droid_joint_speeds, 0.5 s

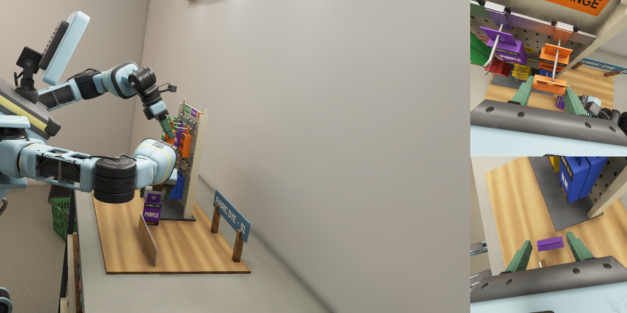R joints 122 54 -88 108 -75 60 -22, 528 -157 953, 16 55 -82, 96 -28 -1, 69. L joints 148 3 -88 75 -95 85 65, 588 -58 1149, 56 -8 -82, -14 -99 0, 55. Torso joints 367. Base. Camera -4 -1538 1420, 50 84 -19, 87 -47 17

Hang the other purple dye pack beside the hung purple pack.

[-0.14, 0.01, -0.05, 0.03, -0.14, -0.14, -0.01, 0.46, -0.07, -0.10, -0.03, -0.27, -0.04, -0.07, -0.17, 0.53, 0.000, 0.000, 0.000, 0.000]
